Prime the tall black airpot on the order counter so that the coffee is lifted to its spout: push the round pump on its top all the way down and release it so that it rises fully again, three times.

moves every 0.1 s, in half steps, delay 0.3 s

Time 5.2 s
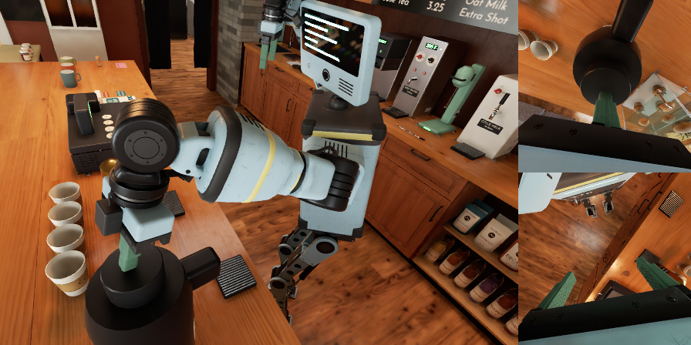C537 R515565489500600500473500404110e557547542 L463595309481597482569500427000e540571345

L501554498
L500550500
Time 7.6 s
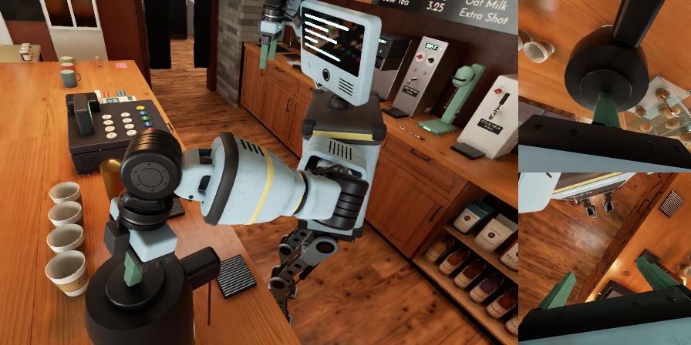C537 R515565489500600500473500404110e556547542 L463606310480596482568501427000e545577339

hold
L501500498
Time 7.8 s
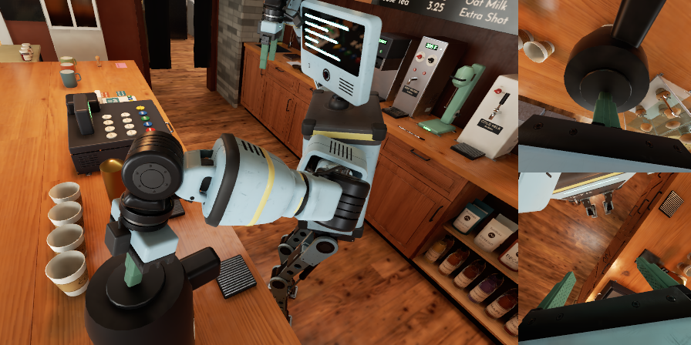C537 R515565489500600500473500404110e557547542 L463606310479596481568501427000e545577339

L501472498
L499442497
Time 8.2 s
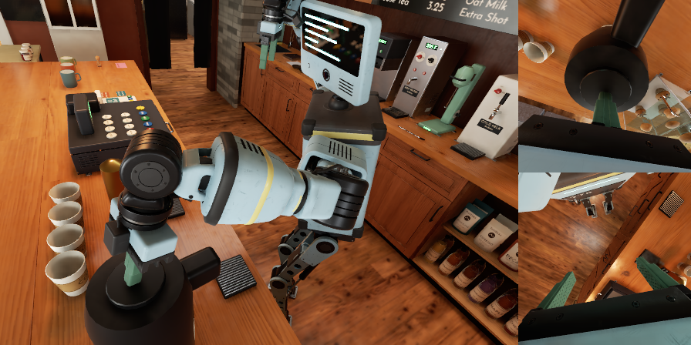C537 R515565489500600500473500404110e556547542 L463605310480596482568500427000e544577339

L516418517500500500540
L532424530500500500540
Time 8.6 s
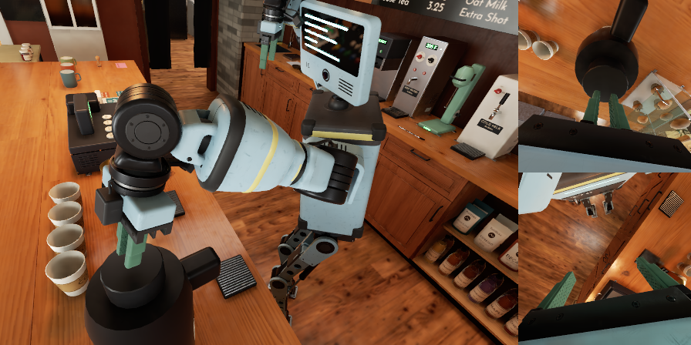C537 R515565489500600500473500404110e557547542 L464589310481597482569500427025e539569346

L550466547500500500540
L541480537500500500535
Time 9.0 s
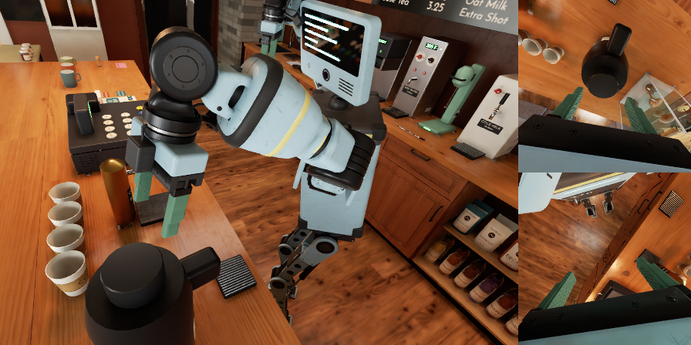C537 R515565489500600500473500404110e557547542 L474576320481596482568500427083e545563349

L504500505
hold
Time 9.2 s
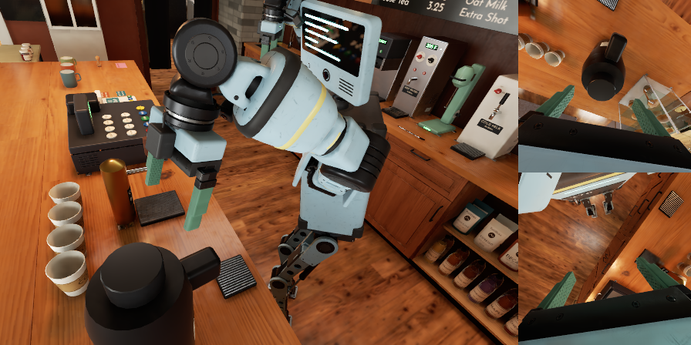C537 R515565489500600500473500404110e557547542 L478574323480596482568500427110e551562349

hold
hold
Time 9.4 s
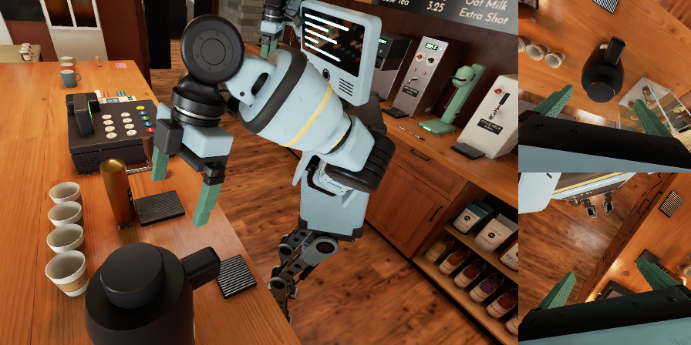C537 R515565489500600500473500404110e557547542 L479573325481596482569500427110e553562348

hold
hold
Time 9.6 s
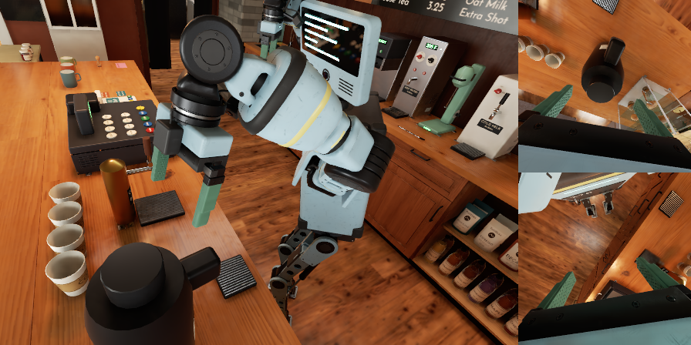C537 R515565489500600500473500404110e556547542 L479573324481597482569500427110e553562348

hold
hold
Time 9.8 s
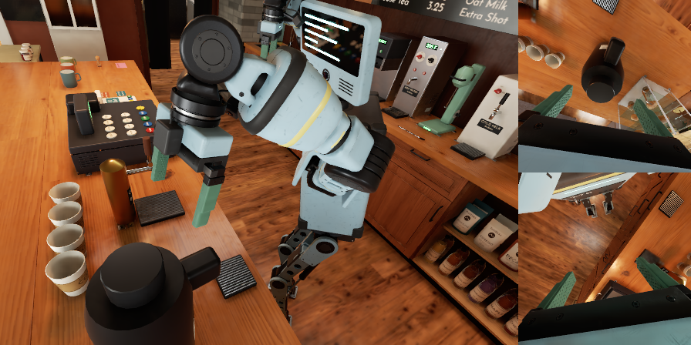C537 R515565489500600500473500404110e557547542 L479573324481597482569500427110e553562348

hold
hold
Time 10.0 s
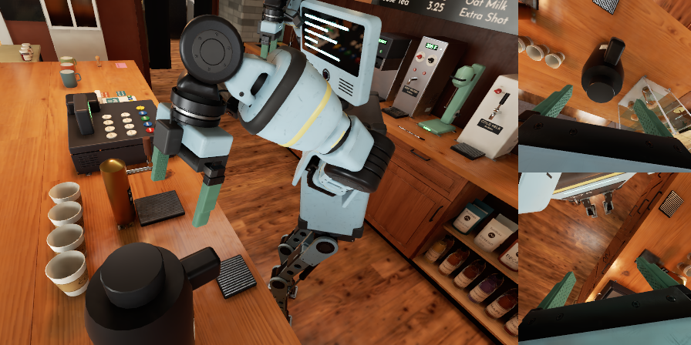C537 R515565489500600500473500404110e557547542 L479573324481597482569500427110e553562348

hold
hold
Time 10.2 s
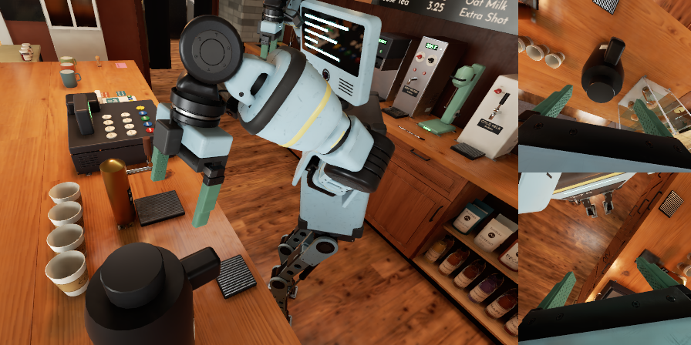C537 R515565489500600500473500404110e557547542 L479573324481597482569500427110e553562348

done
